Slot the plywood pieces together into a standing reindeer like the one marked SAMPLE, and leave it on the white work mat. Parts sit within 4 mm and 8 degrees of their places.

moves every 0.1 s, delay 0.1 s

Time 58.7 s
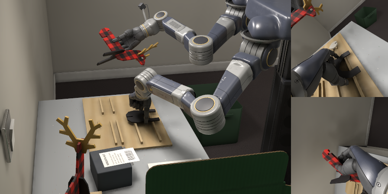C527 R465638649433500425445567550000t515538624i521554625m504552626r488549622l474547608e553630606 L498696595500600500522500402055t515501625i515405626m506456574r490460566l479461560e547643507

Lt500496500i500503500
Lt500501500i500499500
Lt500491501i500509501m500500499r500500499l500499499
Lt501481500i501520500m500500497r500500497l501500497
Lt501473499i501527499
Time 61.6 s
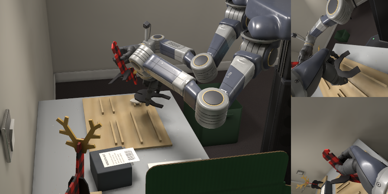C527 R474650626484501401402510516000t515538624i521554625m504552626r488548622l474546608e558653614 L507667582489599510451503413050t515497625i516410626m506455563r490457556l478458551e548634502

R509510476509483518500 L500492485500521508500
R508511476510483518500l499499500 L496495485499520510500
R509511476510483518500e496507511 L491498485499519512500
R509510476509484517500e495504509 L489500485499519512500
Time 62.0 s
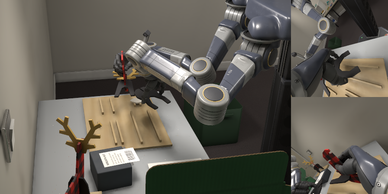C527 R478655616505513401401485493000t515538624i521554625m504552626r488548622l473546608e558657618 L505665575479597514429495429050t515497625i516410626m506455563r490457556l478458551e548632501

R509510476509484517500 L489500485499519512500
R508509478509485516500 L489500489499518511500
R507507482508488514500 L489499495499515509500
R506505487505491510500 L490499502499511507500t502473498i500526498
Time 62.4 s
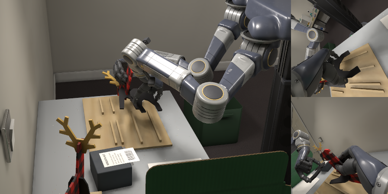C527 R482660606523530407413464467000t515538624i521554625m504552626r488548622l473546608e556659622 L499665570468592521414481452050t515497625i516410626m506455563r490457556l478458551e547630502

R504503492503494506500 L492499508499506505500
R503501496502497503500 L494499510499503503500e491494506
L496498509
L498498507
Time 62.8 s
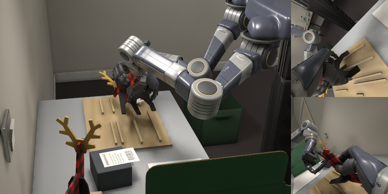C527 R483662602527536411419459458000t515538624i521554625m504552626r488548622l473546608e555660623 L495665573464591523412475460050t516497625i514410625m506455563r490457556l478458551e543628505

R501499501 L500499504
hold
R501499501500500501500
hold
Lt500474498i503526499
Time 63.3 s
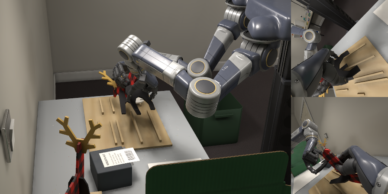C527 R483662602527536411419458458000t515538624i521554625m504552626r488548622l473546608e555660623 L495665574464590523412475460050t516497625i514410625m506455563r490457556l478458551e542628505

hold
L501498502501502500500
L501497503501504500500
L500496507500504500500
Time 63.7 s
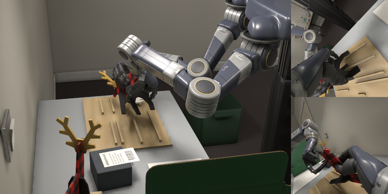C527 R483662602527536411419458458000t515538624i521554625m504552626r488548622l473546608e555660623 L495664574465590525411476462050t516497625i515409626m506455563r490457556l478458551e542628506

L498494512500503500500
L496493515
L496494516
L498495513
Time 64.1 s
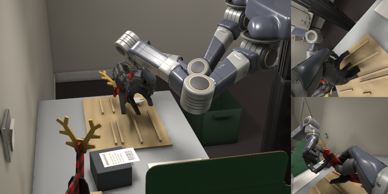C527 R483662602527536411419458458000t515538624i521554625m504552626r488548622l473546608e555660623 L493662580466590526410476464050t516497625i515409626m506455563r490457556l478458551e537627510

L499497508
L500498504
L500499502
L500498502
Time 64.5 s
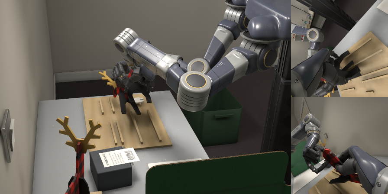C527 R483662602527536411419458458000t515538624i521554625m504552626r488548622l473546608e555660623 L492662582466590526410476464050t516497625i516409626m506455563r490457556l478458551e536626511

Rm500493496r500495497l499503501 L501497501
L502498502
L503499502
L502500503t499474499e499498501
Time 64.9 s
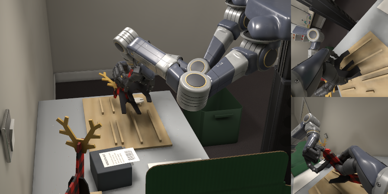C527 R483662602527536411419458458000t515538624i521554625m504551626r487548621l472548609e555660623 L493661582466590526410476464050t516497625i516409626m506455563r490457556l478458551e536626511

L501501503e499498501
Le498499502
L500499501
hold
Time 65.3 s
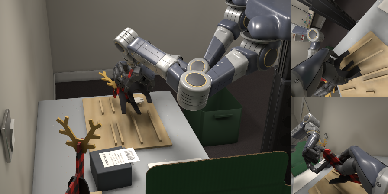C527 R483662603527536411419458458000t515538624i521554625m504551625r487547621l472549609e555660623 L492661582466590526410476464050t516497625i516409626m506455563r490457556l478458551e536625511

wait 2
L502500500
L502501498
L503501497
L503500497
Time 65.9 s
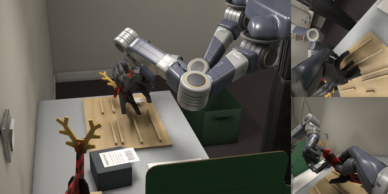C527 R483662602527536411419458458000t515537624i521554625m504551625r487547621l472549609e555660623 L492662581466590526410476464050t515497625i516409626m506455563r490457556l478458551e537626510

L502500498
hold
hold
Lt502474498
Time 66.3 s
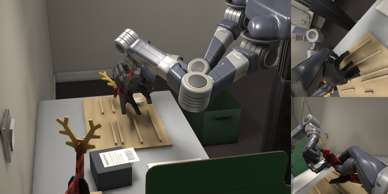C527 R483662602527536411419458458000t515538624i521554625m504551625r487547621l472549609e555660623 L493662581466590526410476464050t514497625i516409626m506455563r490457556l478458551e537626510

hold
hold
L501499502500499499500
Rt499528488 L500498504500498498500
L500497505500498498500
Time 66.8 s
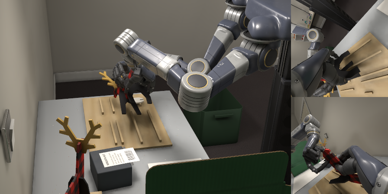C527 R483662602527536411419458458000t515537624i521554625m504551625r487547621l472549609e555660623 L493662581467591526410478463050t514497625i516409626m506455563r490457556l478458551e537626511

L500497504500498499500
L499499503t503474499
hold
L501498501
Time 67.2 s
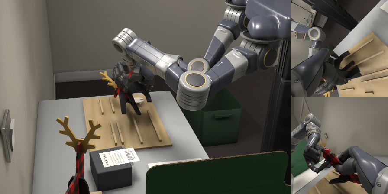C527 R483662602527536411419458458000t515537625i521554625m504551625r487547621l472549609e555660623 L492661582467591525410479461050t515497625i516409626m506455563r490457556l478458551e536626512

L501497501
L503497501
L504499502
L502501503
